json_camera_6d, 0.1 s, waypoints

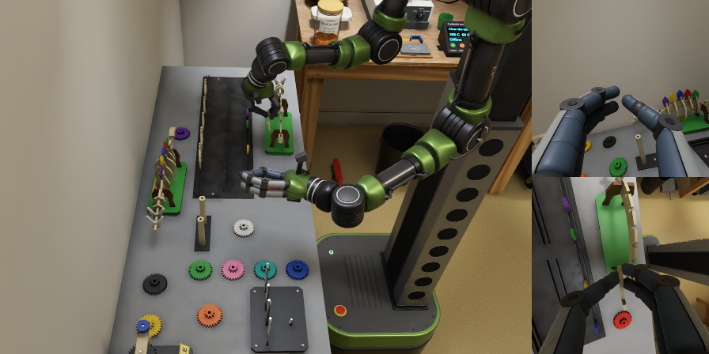R 6 -192 1494, 26 49 83, 97 -15 -21, 0, tips 0 -8 145, 12 9 147, -12 9 147. L -44 2 1133, -98 -13 -11, -4 -45 89, 3, tips 0 11 146, 12 -10 147, -12 -9 146. Base. Camera 1945, 5 -69 -72
{"right": {"position": [0.006, -0.192, 1.494], "rotation": [-0.025, -0.859, 0.511, 0.967, -0.151, -0.207], "gripper": 0.000, "thumb": [0.000, -0.008, 0.145], "index": [0.012, 0.009, 0.147], "middle": [-0.012, 0.009, 0.147]}, "left": {"position": [-0.044, 0.002, 1.133], "rotation": [0.170, -0.885, -0.433, -0.042, -0.446, 0.894], "gripper": 0.003, "thumb": [0.000, 0.011, 0.146], "index": [0.012, -0.010, 0.147], "middle": [-0.012, -0.009, 0.146]}, "base": [0.000, 0.000, 0.000]}

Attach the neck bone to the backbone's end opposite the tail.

{"right": {"position": [0.032, -0.175, 1.475], "rotation": [-0.024, -0.857, 0.514, 0.964, -0.155, -0.215], "gripper": 0.000, "thumb": [0.000, 0.010, 0.136], "index": [0.012, -0.004, 0.141], "middle": [-0.012, -0.007, 0.140]}, "left": {"position": [-0.044, 0.002, 1.133], "rotation": [0.172, -0.885, -0.433, -0.039, -0.445, 0.895], "gripper": 0.002, "thumb": [0.000, 0.010, 0.146], "index": [0.012, -0.009, 0.146], "middle": [-0.012, -0.009, 0.147]}, "base": [0.000, 0.000, 0.000]}
